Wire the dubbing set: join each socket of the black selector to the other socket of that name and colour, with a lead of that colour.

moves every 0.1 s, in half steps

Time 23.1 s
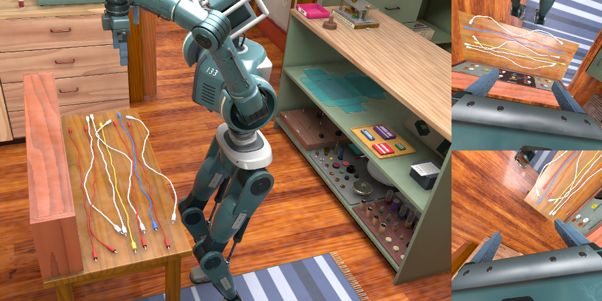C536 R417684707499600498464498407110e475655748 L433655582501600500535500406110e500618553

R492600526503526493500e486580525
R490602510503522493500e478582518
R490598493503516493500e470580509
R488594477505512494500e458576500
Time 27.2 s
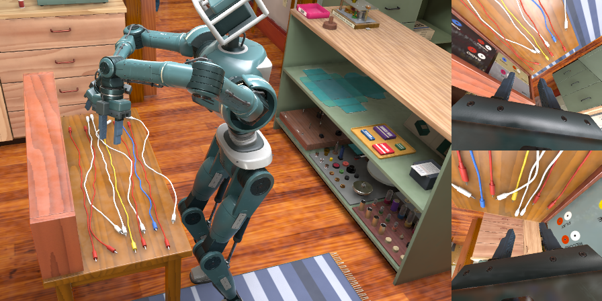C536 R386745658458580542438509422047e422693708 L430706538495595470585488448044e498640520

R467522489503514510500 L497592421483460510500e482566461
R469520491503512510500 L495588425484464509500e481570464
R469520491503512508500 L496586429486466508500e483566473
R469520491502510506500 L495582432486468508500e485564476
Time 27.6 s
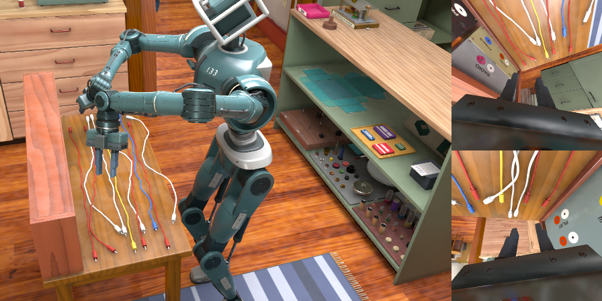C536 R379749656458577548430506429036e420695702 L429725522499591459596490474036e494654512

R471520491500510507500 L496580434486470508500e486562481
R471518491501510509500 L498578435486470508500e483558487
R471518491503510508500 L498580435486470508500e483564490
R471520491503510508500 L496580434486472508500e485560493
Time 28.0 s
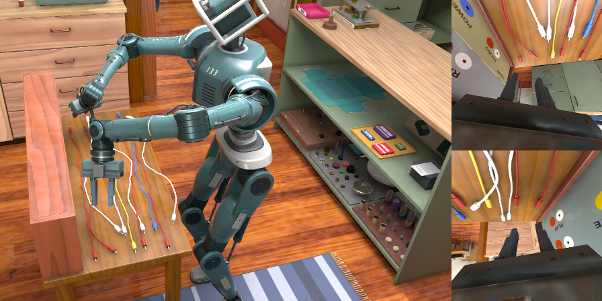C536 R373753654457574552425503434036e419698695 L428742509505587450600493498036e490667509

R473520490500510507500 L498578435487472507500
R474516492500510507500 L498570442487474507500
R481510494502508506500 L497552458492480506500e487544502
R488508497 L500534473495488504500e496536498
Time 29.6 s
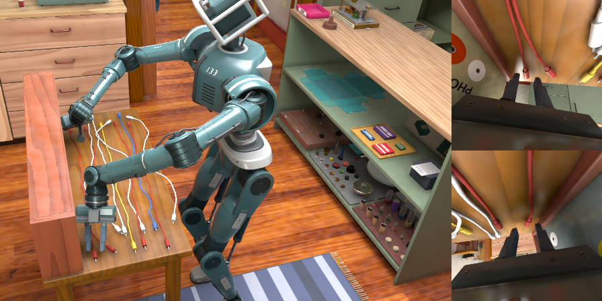C536 R364768652459571557419500442036e419705685 L424770493503582443600500505030e486685510

R494526505 L496524495
R496518505 L499518496
R496514505 L500514497
L500508497
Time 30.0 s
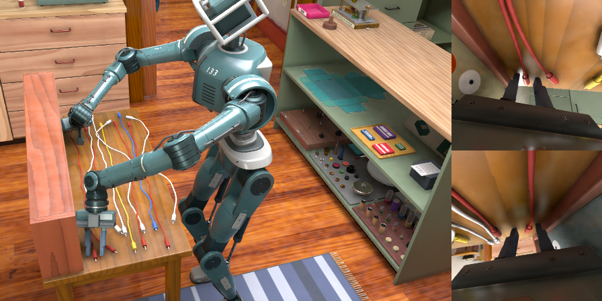C536 R363772653459571557419499442036e419707684 L424773492503582443600500504030e485688511

R498506501
hold
R498506501500498500464 L502506499500500500470
hold
R498506501500500500500 L499506498
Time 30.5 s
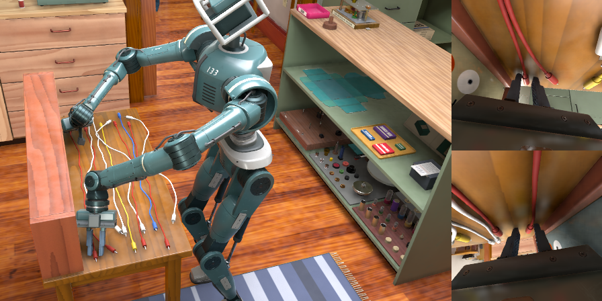C536 R364772654459571557419500442030e419707684 L424773492502582443600500504022e485688511

hold
R494506499
hold
hold
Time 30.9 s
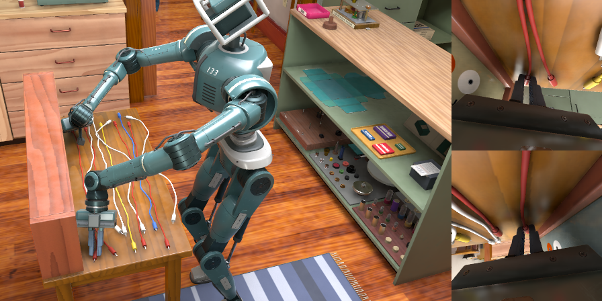C536 R364772654459571558419500442011e419707684 L424773492503582443600500504011e485688511

hold
R498498497 L498498501
R501488492 L498488504
R510468480500496500500 L500470510500506500500
R522452469500492500500 L502454516500514500500
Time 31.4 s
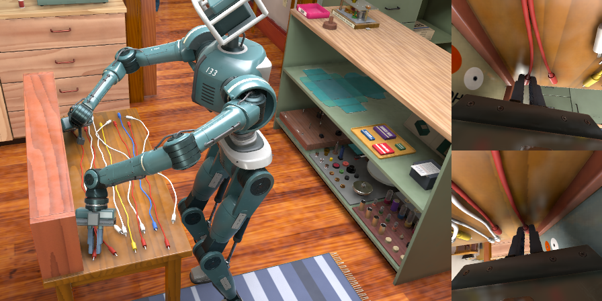C536 R364769652458571557419500441011e419706684 L424771493502582443600500503011e486686510

R530448449500484500500e493474493 L500450520500528500500
R534454431500476500500e493474483 L495456521500540500500
R539458417501468502500e494478475 L496462522500548500500e544480473
R542460411501462502500e495482472 L495466524500550500500e549488469
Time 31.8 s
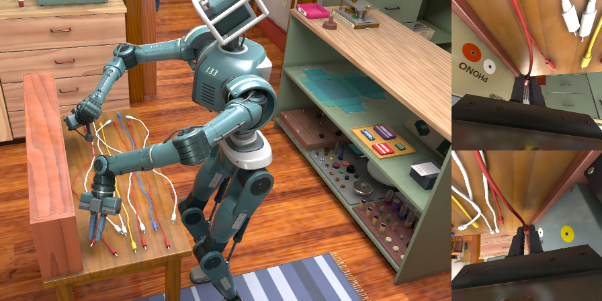C536 R371759638449570549430499428011e417701682 L423761498486582444597500476011e493680505

R540470405500458500500e497486468 L492474523500550500500
R536480400500454500500e499488464 L488482524500550500500
R534492397500450500500e501494460 L488492524500550500500
R532498393500446500500e502494462 L488498524500548500500
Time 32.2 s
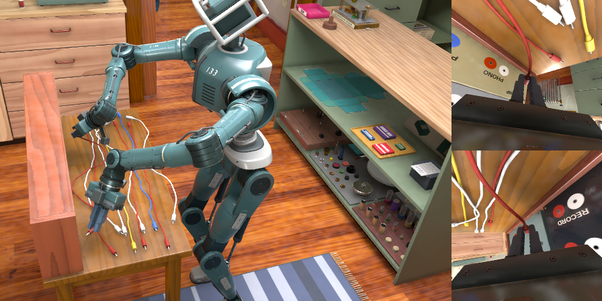C536 R379754618435570530457499410011e417699674 L421757503467582453582500443011e501678501

R532500391500444500500e503496463 L488500524500546500500
R534500389500444500500e504494460 L486500525500546500500
R534500389500446500500e505494459 L487502527500546500500
R535500391499448498500e506496461 L489502525500544500500e526516488
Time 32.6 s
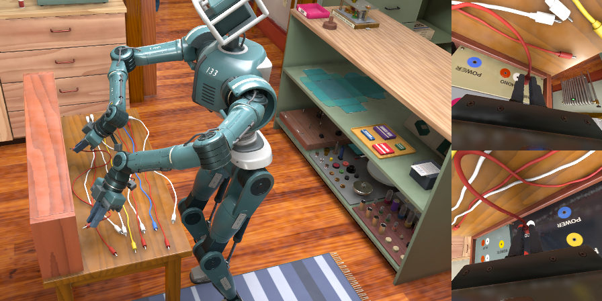C536 R386754595429570503496500400011e418698665 L419757508453582467558500419011e506677499

R534500397499454498500e508498457 L489500523500536500500e522518489
R531502403500464500500e512498452 L490500520502528499500
R529500410500474500500 L487498519500520500500
R525500415500480500500 L488502518500514500500
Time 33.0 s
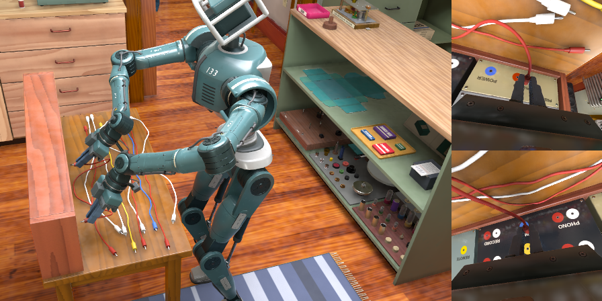C536 R392754574431570484523500403011e420697655 L416756513447582478540500408011e508679498

R523504422500484500500 L489506515500510500500
R518508433498486501500 L489510513500506500500
R509516454498490501500 L487518507500504500500
R498524474 L490524503
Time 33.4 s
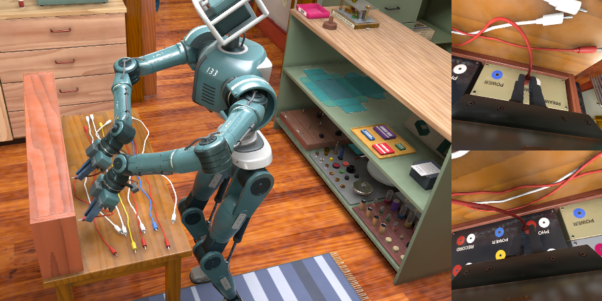C536 R396755561432570477532500405011e425700645 L414758515446582480535500406011e506680499

R495524489500498500500e508506487 L492522499500502500500
R496516495 L494516499
R497506500 L497508500
hold
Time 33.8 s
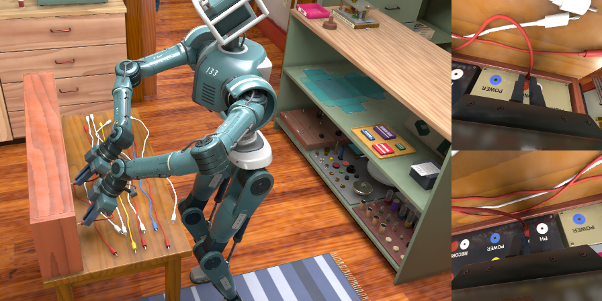C536 R395760558433570476533500406011e426701644 L413762515446582481534500406011e504682500

hold
R500500500
hold
R496502498 L496500498
R492504496500500497500 L492500496500498500500
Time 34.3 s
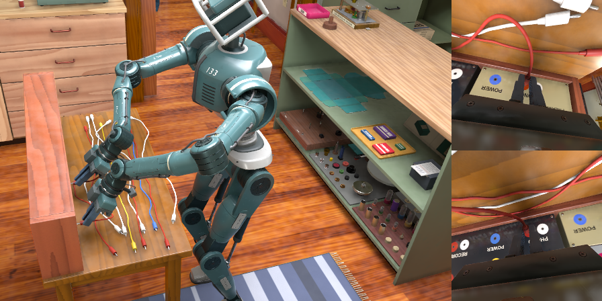C536 R394760558433570476533500406011e426701643 L412762515446582481534500406011e504682500

R488504494 L486502495
R484502495 L485502493
R481502494 L480502492
R475500493500500503500 L476500490
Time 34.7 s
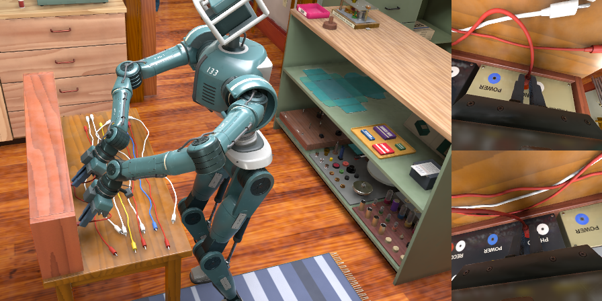C536 R392760557434571476533500406011e427702643 L409763514447582481534500406011e501682501

R469500491 L472498488500500503500
R467500489497500507500 L471498487498500504500
R471500491
R471500491496498505500 L476498488
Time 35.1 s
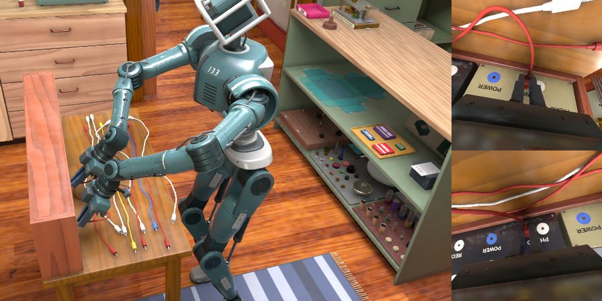C536 R391760557433571477533500406011e428702641 L409763514447583481534500406011e499682502

L476498488497500507500
hold
hold
R470500492 L473498487
R466498495 L471498487
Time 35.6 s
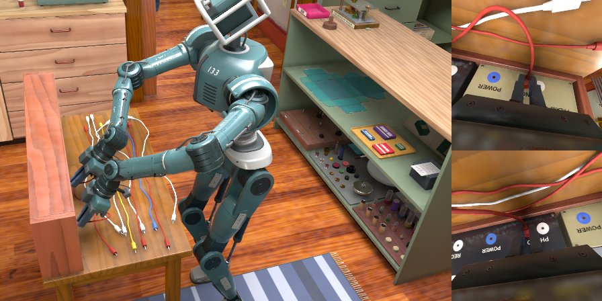C536 R391760557434571476534500406011e427702642 L408763514447583481534500406011e499682502

R463498497497500507500 L468498486
R459498498 L465496486
hold
L467496485497500510500
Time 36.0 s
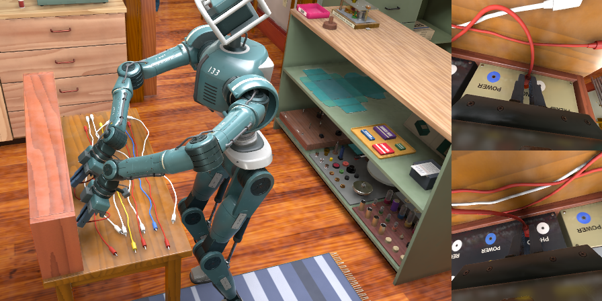C536 R391760557434571476535500406011e427702642 L408763513448583481534500406011e499682502

hold
hold
R458502500
R455504503
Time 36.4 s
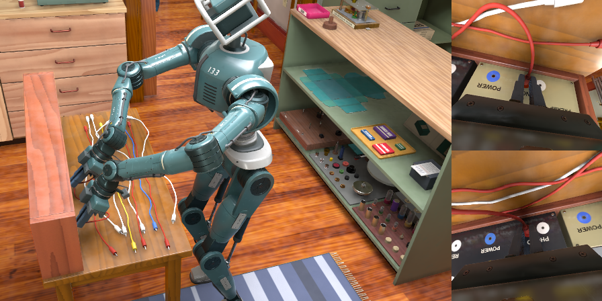C536 R390760557434571475535499406011e427702642 L407763513447582481534500406011e499683502

hold
R456504504
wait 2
R477502502500502503500 L487498492500500503500
R494500499500500500510 L498500497500500500510
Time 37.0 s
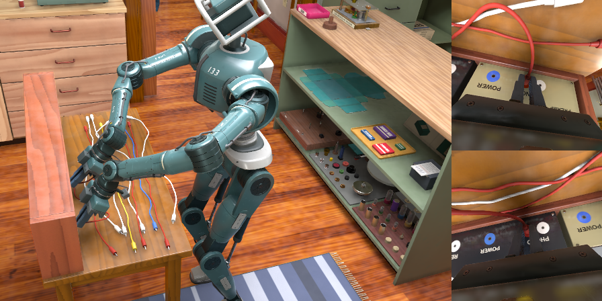C536 R390760557434571474535499406011e427702643 L407763513447583481534501406011e499683502

R497500500500500500506 L500500500500498500506
R497500500
hold
L502498499
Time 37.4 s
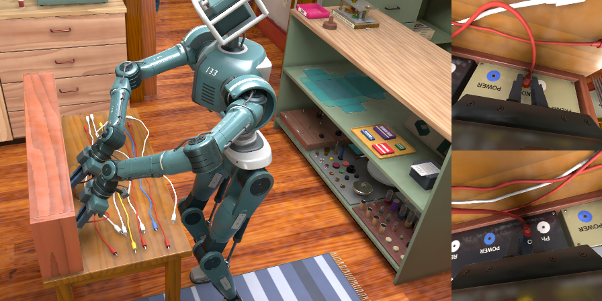C536 R389760557434571474535499406017e426702643 L407763513447583481535501406017e499682502

R503496500 L503496500
R505490504e496486501 L504490502
R509480509 L508480504
R511474515500502500500 L514474505500498500500
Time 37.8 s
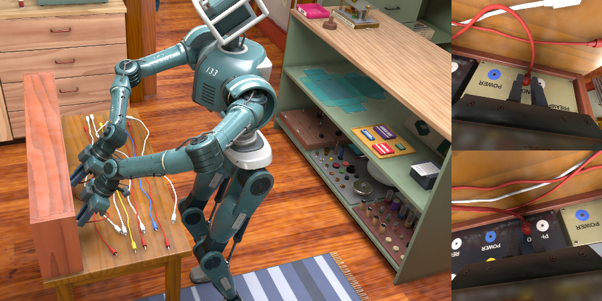C536 R391758557434571474536499407017e426700644 L408761513447583481535501406017e501681501

R511478536500508497500 L521476505500492500500
R509484557500514497500 L528484505500484500500
R509494580500518497500 L533492508500476500500
R510500596500522497500e476494562 L539498509500472500500
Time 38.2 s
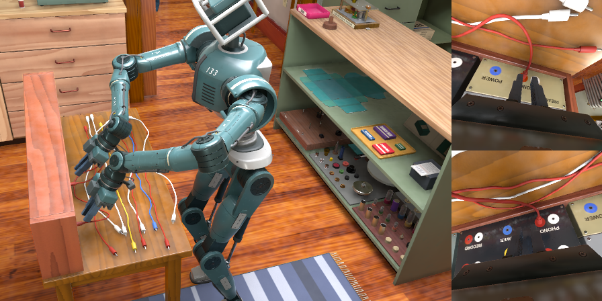C536 R393755568434572480528499404017e422699652 L414757515449582475544501410017e504680500

R511504603499526496500e479496567 L541502510500470500500e501498502
R510504606499528496512e482498567 L543504508500468500500
R510506613499530496500e486504569 L543502511500462500500
R511506621499534496500e490506571 L547504510499458498500
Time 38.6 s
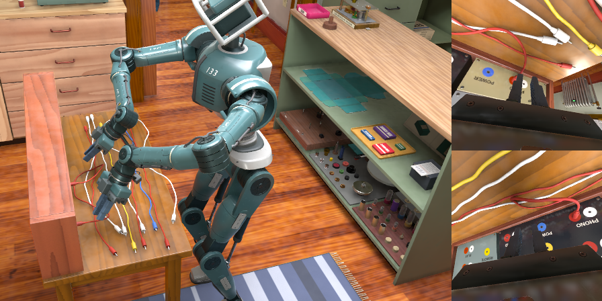C536 R396755591433574492509497400026e418698667 L423757517456582464565501424017e504680500

R511506625501540494500e494508574 L548502512499452498500
R513506627500542493500e498508576 L551502513500448500500
R514506628500544493500e502508578 L553504511500448500500
R513506631501544494500e506506580 L553504511500448500500
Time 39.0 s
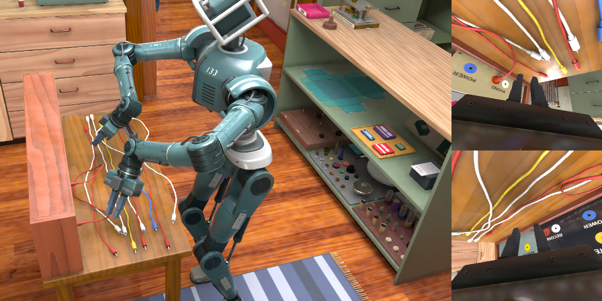C536 R398756617436576510480496402029e417700683 L434758519472582451587500451017e501681501

R513506627501542494500e510502582 L551502513500450500500
R512504619499538496500e514500581 L548502512500454500500
R512504612499536496500e519500580 L545502512500458500500
R511506608501532494500e523500580 L544504510500460500500
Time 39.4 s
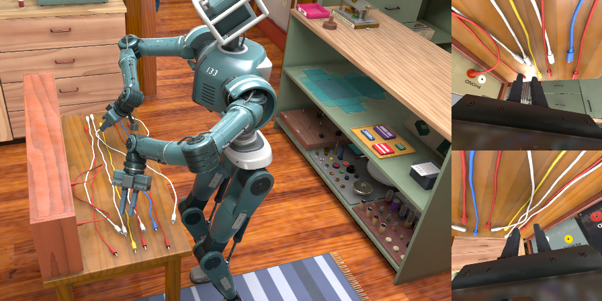C536 R401757642444579526454497411029e420700700 L444758521490582444599500483017e498683503

R512504605501530494500e527496579 L543502511500462500500
R512504605499530496500e532490578 L543502511500464500500
R512502602499530496500 L541502512500464500500
R512504602499530496500 L541504512502464499500
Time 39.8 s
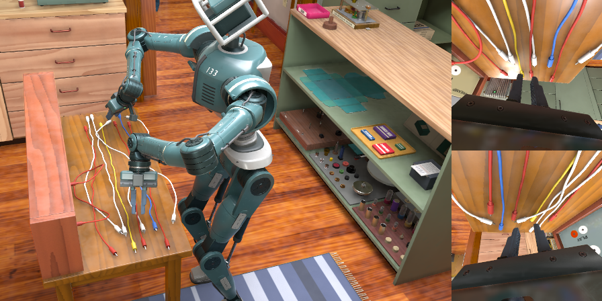C536 R404758664454581537436498423029e427698717 L453758524505582443600500510017e497685503

R511504598499530496500 L540502511502464499500
R510502589500526497500 L537502510499468498500
R506500567500520497500 L527502507499476498500
R504502544500514497500 L516502505500484500500
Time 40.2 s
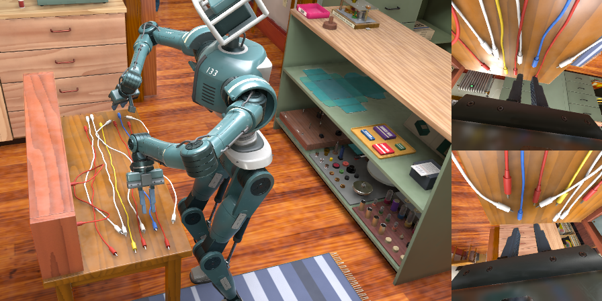C536 R406758682463582544423499437029e436696730 L460759526519582446595499532017e497687503

R502502520 L508500501
hold
L500500500500500500500
hold
L500502500500500500503
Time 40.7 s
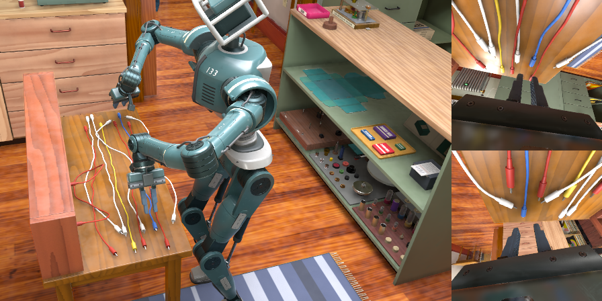C536 R406759685465582545421500439029e437696732 L461759526520582447594500535017e497687503

R500506500 L503514500
R500514500 L506526501
R498526501 L510542500
R498536501e495506494 L513550498
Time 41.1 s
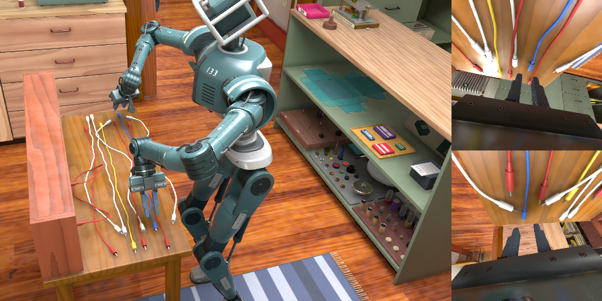C536 R406761685465582545421500439029e437697731 L462764526520582447594500535020e497690503

R498538504 L512544496
R498536504501502502500 L506530495
R498530504 L498516494
R497522502 L493508493
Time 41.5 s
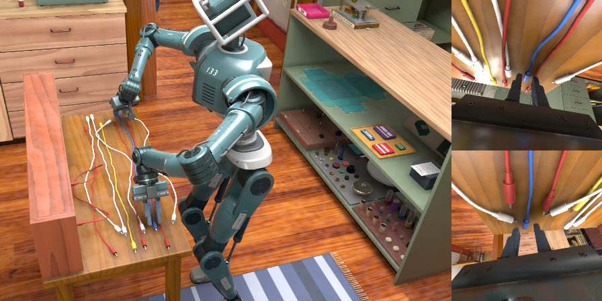C536 R406769685465581546420500440029e436699730 L464771525521582447594499535020e497693503

R498518504 L491502494
R498514504 L490502497
R498510501 L493506497
R498508501 L497510500
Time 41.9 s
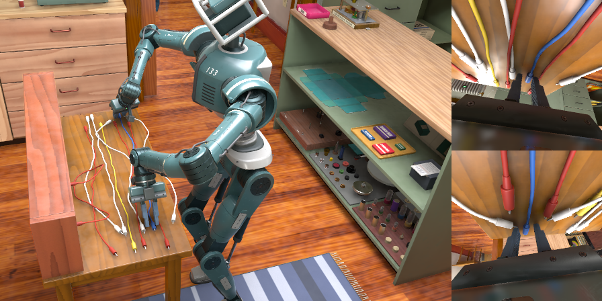C536 R405772686465581546420500440029e436700729 L462772524520582447594499535020e496693504

L500508500
L500504500
L500502500
R498504501499500498471 L500502500500502500480
